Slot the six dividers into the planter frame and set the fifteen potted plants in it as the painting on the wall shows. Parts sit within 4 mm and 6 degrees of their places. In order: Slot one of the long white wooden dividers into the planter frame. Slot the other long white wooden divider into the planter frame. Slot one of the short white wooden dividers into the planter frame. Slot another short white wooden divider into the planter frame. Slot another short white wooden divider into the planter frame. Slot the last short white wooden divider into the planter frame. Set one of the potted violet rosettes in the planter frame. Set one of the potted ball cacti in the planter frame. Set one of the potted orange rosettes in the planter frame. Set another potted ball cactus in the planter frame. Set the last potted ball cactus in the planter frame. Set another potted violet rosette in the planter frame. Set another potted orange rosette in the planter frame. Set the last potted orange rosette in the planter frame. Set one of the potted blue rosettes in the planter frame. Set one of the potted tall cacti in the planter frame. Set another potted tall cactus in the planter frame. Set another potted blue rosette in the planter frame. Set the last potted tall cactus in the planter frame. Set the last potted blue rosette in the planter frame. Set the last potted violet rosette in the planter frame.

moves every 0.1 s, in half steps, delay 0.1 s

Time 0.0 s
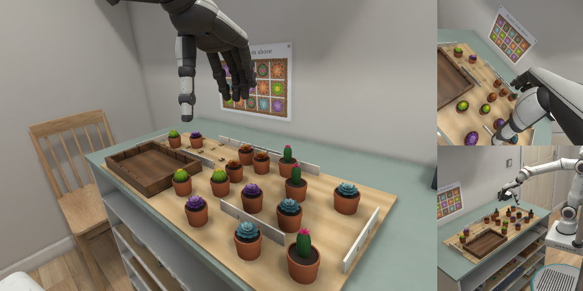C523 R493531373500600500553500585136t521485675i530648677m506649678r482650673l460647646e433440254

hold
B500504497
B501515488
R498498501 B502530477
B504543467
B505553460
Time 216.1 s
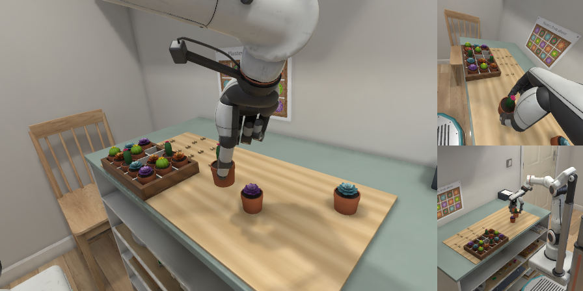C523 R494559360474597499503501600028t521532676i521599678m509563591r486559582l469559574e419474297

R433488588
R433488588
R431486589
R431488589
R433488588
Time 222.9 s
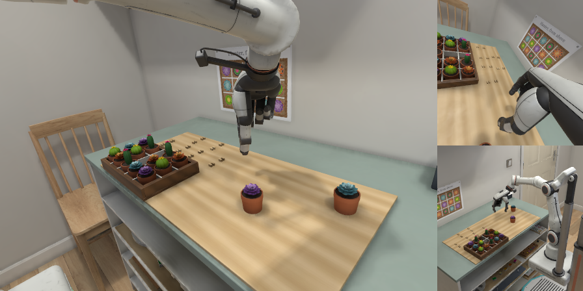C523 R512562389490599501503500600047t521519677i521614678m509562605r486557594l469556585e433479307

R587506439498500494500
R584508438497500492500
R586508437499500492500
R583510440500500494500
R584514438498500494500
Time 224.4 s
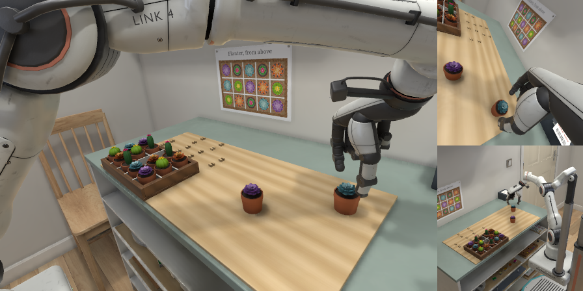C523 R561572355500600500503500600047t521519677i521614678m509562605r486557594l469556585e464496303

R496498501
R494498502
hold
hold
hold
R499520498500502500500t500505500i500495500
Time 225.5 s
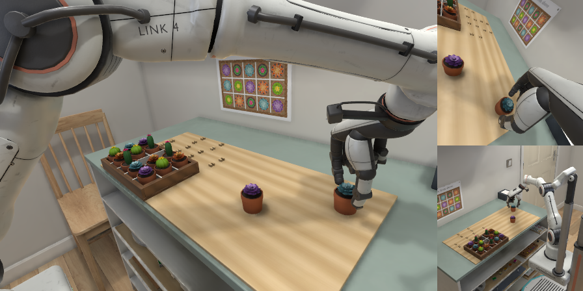C523 R560581355500600500504500600038t521525677i521607678m509562605r486557594l469556585e465496303

Rt500505500i500494500
Rt500505500i500494500
Rt500505500i500494500
Rt501500500i500499500
Rt500503499i500494498m499500499r500500499l501500499
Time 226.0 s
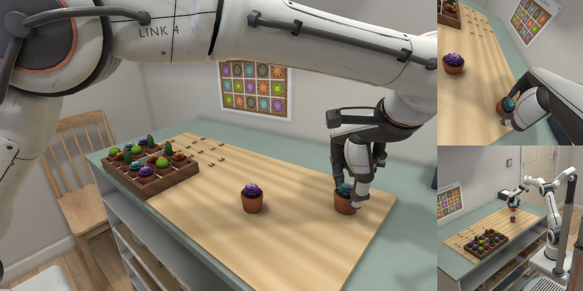C523 R560582355500600500504500600028t521531677i521600679m509562605r486557594l469556585e465496303

Rt500506499i501492498m500500496r500500496l501500496
Rm500500495
Rt500507499m500500495r500500496l501501496
Rm500500496r500500496l501501496
R498494501m500500496r500500496
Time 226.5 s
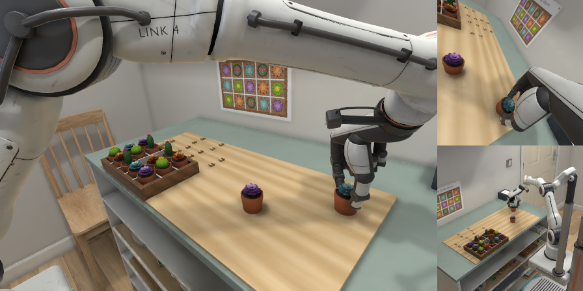C523 R560582355500600500504500600028t521531677i522598678m509562600r486557590l470556581e465496303

R494474502m500500496r500501496l500501497
R487450506m500500496r500501496l500501497
R465436520500504500500m500501496l500501497
R441438537500508500500r499501498l500501498
R423444552500510500500
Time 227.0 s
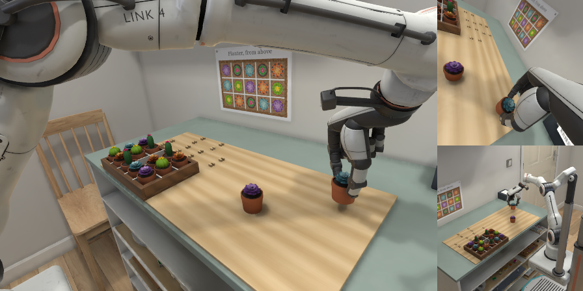C523 R557574357500600500505500600028t521531677i522598678m509562593r486558583l470558575e461493304

R414454557500510500500t501507499r499502499
R410466558500510500500
R409470556500510500500
R408474559501510502500
R406476559501512502500
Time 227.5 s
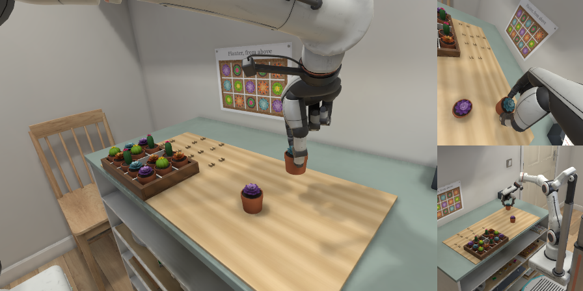C523 R535563372500600499515500599028t521531677i522598678m509563592r486559582l469559574e439480304

R407480557500512500500
R407480557502510499500
R408480559503510501500
R410480558500510500500
R408480559500510500500
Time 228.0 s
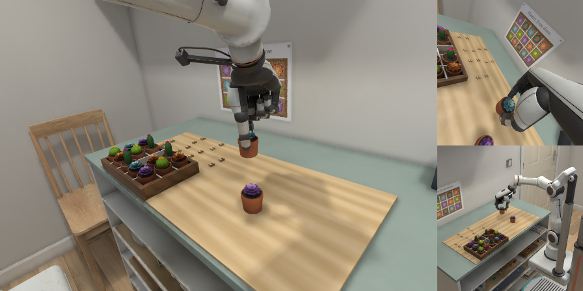C523 R510558388500600500525500597028t521531677i522598678m509563592r486560582l469559574e420475301

R408480559503512501500
R408480559503512501500
R408480559501510502500
R409480556500510500500
R408482559503512501500
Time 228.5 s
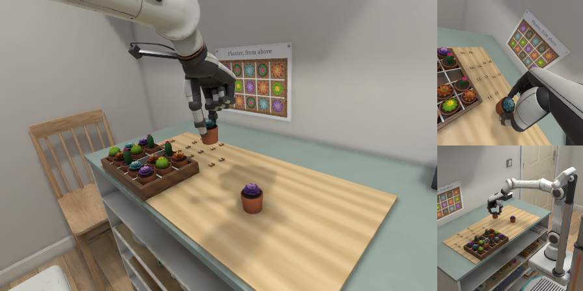C523 R485553405500600499535501594028t521531677i522598678m509563592r486560582l469559574e409473296

R406484559503512501500
R408490559501512502500
R410500558501512502500
R410512558503510501500
R415530554503510501500
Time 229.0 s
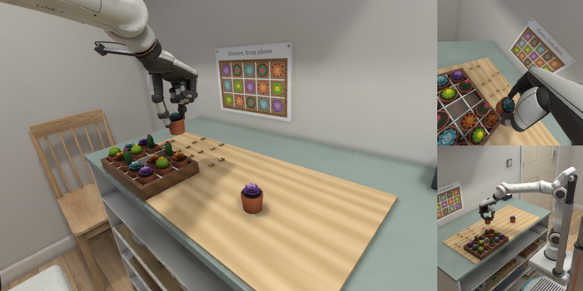C523 R460550421501600499546501589028t521531677i522598678m509563592r486560582l469559574e407473296

R424546549503510501500
R446560535501506502500
R467564520501504502500
R484556508
R494542502
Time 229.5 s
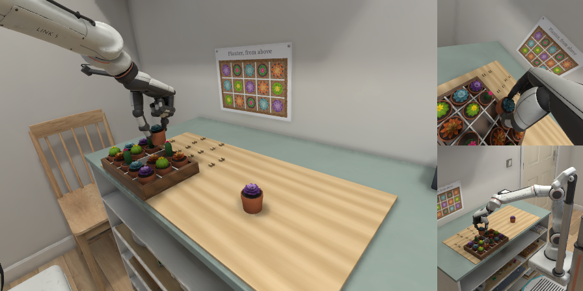C523 R443564433501600499552501585028t521531677i522598678m509563592r486560582l469559574e408474304

R499520498
R501506497
hold
hold
hold
R501496497
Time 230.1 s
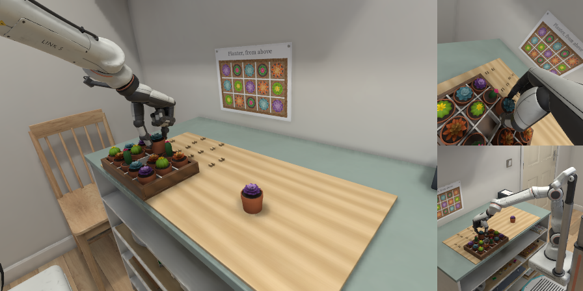C523 R442570433500600500552500585028t521531677i522598678m509563592r486560582l469559574e409474306

R503496497
R504496494
hold
hold
hold
R500510500
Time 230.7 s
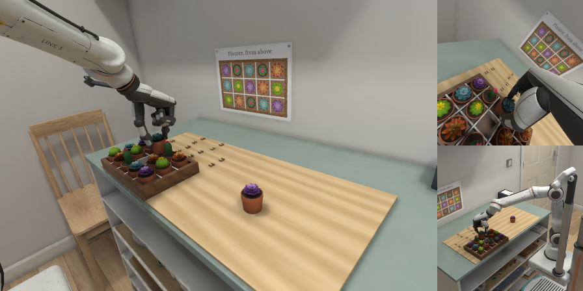C523 R442570433500600500552500585028t521531677i522598678m509563592r486560582l469559574e409474305

R501524502
R501536502
R500538500
R499532498
R501522496
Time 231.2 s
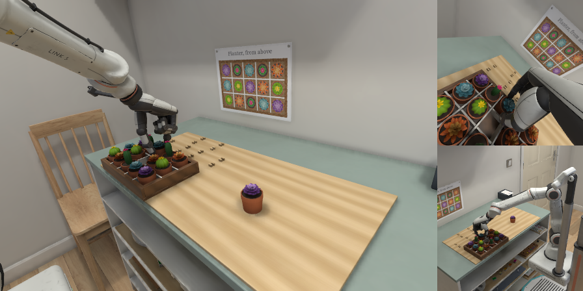C523 R442578433500600499552501585028t521531677i522598678m509563592r486560582l469559574e409475308

hold
R501502497
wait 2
Rt500505499i500496499
R499502498t500502500i500499500
Rt500499500i500501500
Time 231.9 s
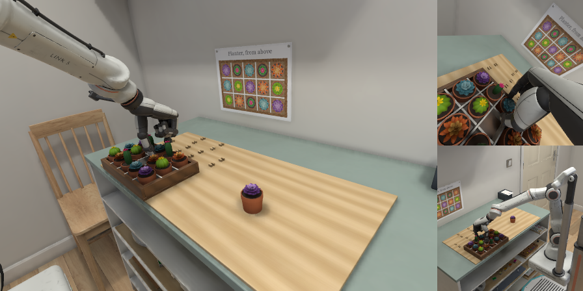C523 R442580433500600500552500585029t521531677i522598678m509563592r486560582l469559574e409475309

R501500497t500499500i500502500
R501498497t500499500i500503500
R501492497t500498500i500503500
R506476494t500495500i500508500m500500502r500499502l500499502
R512458485t500490500i500512500m500499507r500498506l500500504
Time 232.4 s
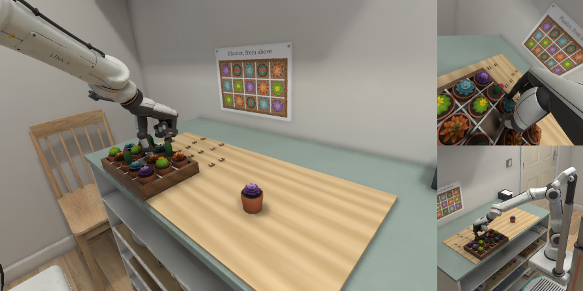C523 R442579433500600500552500585032t521528677i521601678m509563592r486560582l469559574e409475309

R529446467500498500500t500492500i500511500m500499510r500499506l500500505
R548442448500494500500t500496500m500500508r500499506l501498507
R562452434500492500500m500500506r500499506l501497504
R569464428500492500500r500500503l501498504
R572476425500492500500r500500502
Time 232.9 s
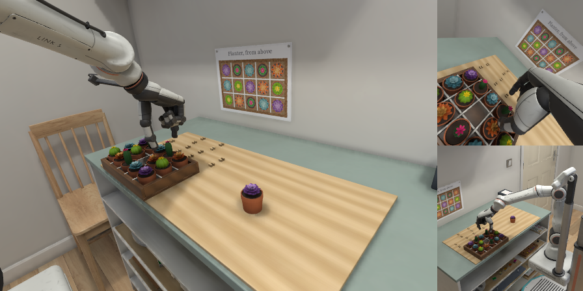C523 R452567423500600500549500587047t521519677i521613678m509562603r486557591l469556582e408473298

R573482422498492501500
R573488422498492501500r500500501
R573492422497492499500
R574494420497492499500
R575494422497492499500
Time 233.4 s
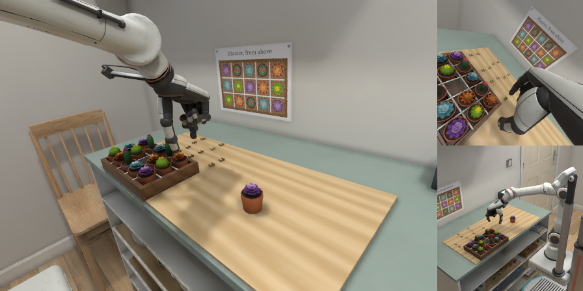C523 R472563403500600501542499591047t521519677i521613678m509562605r486557593l470555584e403473289

R577496421497492499500
R575498422497492499500
R575500422497492499500
R573504422497492499500
R573510422497492499500
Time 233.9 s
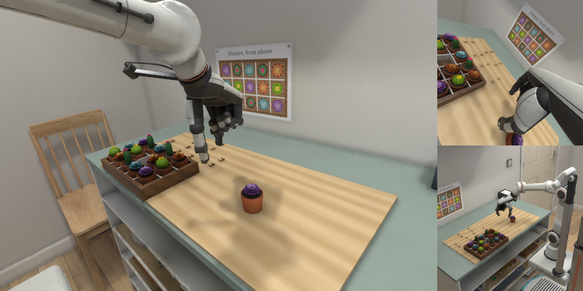C523 R492562382500600501536499593047t521519677i521613678m509562605r486557593l470555584e403473291

R568518426498492501500
R561528437498494501500
R547536450497496499500
R530536469
R516532484497498499500
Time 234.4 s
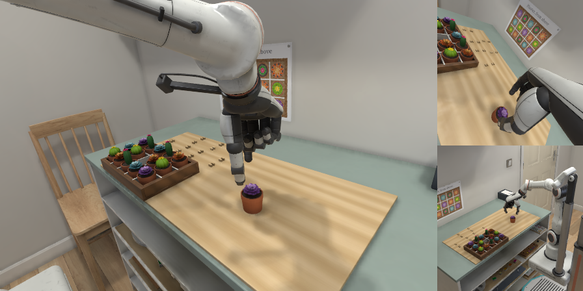C523 R508567364500600501530499595047t521519677i521613678m509562605r486557593l470555584e412474295

R504520494
hold
hold
hold
hold
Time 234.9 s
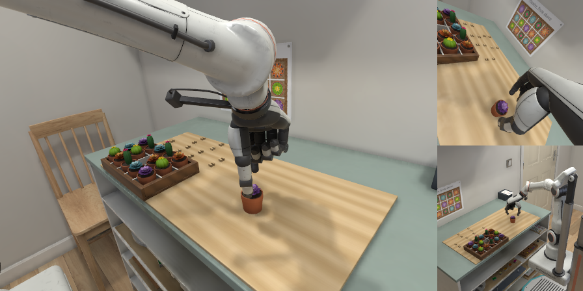C523 R511572362500600500529500596047t521519677i521613678m509562605r486557593l470555584e414474296

hold
R498500501
R496500501
hold
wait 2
R499522498t500506500i500495501
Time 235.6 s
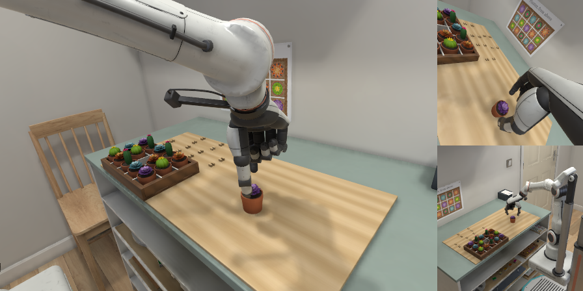C523 R510572363500600500529500596047t521519677i521613678m509562605r486557593l470555584e414474296

R501542497
R501548497t500505500i500495500
R499538498t500504500i500494500
R497522499t500504500i500494500
Rt500505500i500494500
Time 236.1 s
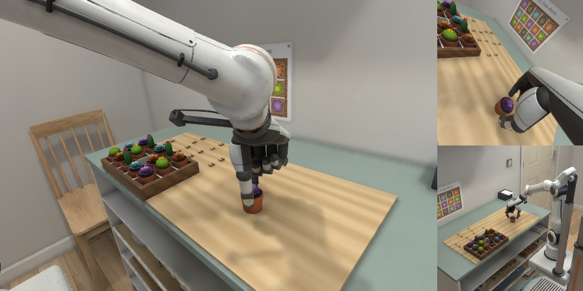C523 R510581362500600500529500596037t521526677i521607678m509562605r486557593l470555584e417474297

Rt500505500i500493500
Rt500505500i500494500
Rt500505500i500499500
Rt500502499i500496499
Rt501505499i501492498m500500498r500500498l501501498
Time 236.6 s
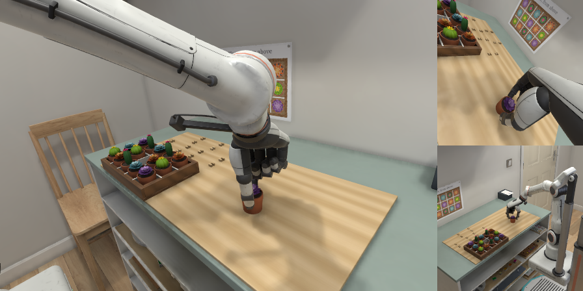C523 R510582362500600500529500596028t521532677i522601679m509562605r486557593l470555584e418474297

Rt501505499i501491498m500499495r500500496l501501496
Rt501507499r500500496
Ri500493499m500500495r500500496l501501496
Rm500500495r500500496l501501497
R499494498m500500496r500501496l500501497
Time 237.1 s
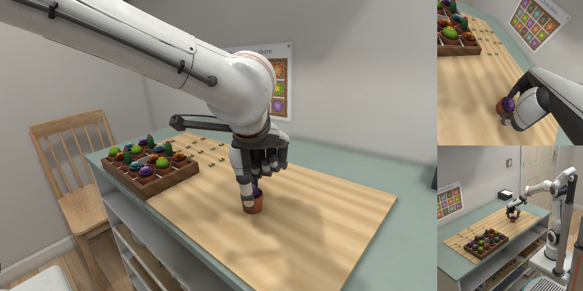C523 R510582362500600500529500596027t521531677i521598678m509561598r486557588l470557579e418474297

R494476502m500500496r500501496l500501497
R486454509
R463444527500496500500m500501497r500501497l500501497
R440446546500494500500
R423452558500492500500t500507499m500502498r499502498
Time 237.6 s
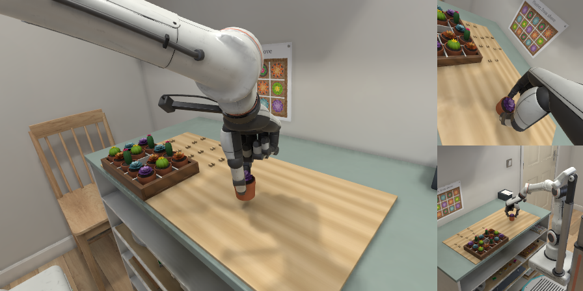C523 R505573366500600500527500596028t521531677i521598678m509562593r486558583l469559575e413474295

R418458562501492502500
R416466564501492502500
R414470565501492502500
R412474566501492502500
R412474566503492501500
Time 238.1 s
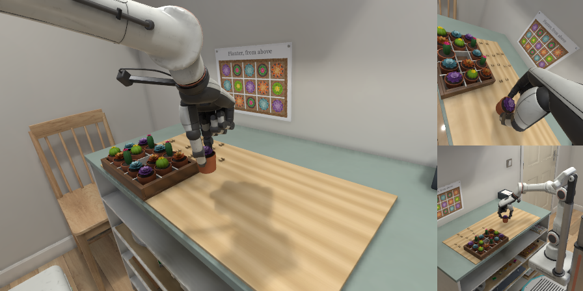C523 R483563384501600499520501598028t521531677i521598678m509564591r486560581l469559574e402473290

R415476567503490501500
R413476568503490501500
R412478566501492502500
R414480565501492502500
R413486568503490501500
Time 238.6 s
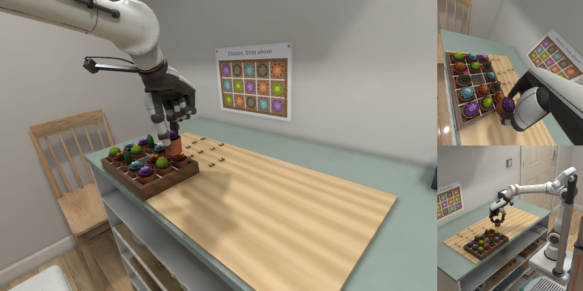C523 R459557402501600499513501599028t521531677i521598678m509564591r486560581l469559574e401474286

R413496568503492501500
R413508568503492501500
R418522562503492503500
R438538548503494503500
R457550534503496501500
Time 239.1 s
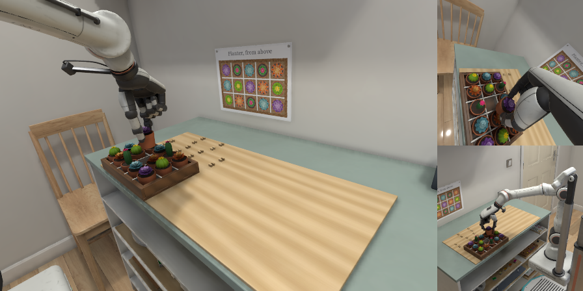C523 R437559420501600499505501600028t521531677i521598678m509564591r486560581l469559574e405473291

R475552519503496501500
R492542507
R500524500
hold
hold
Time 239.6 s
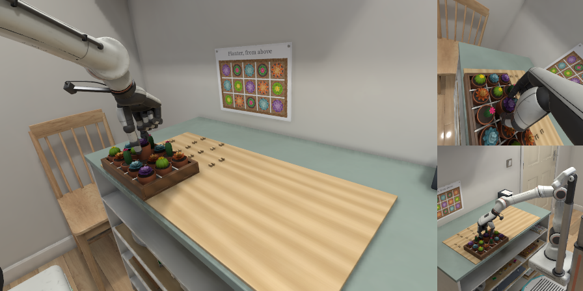C523 R432570424501600499503501600028t521531677i521598678m509564591r486560581l469559574e407473296

hold
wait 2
R503498497
hold
R503498497
hold
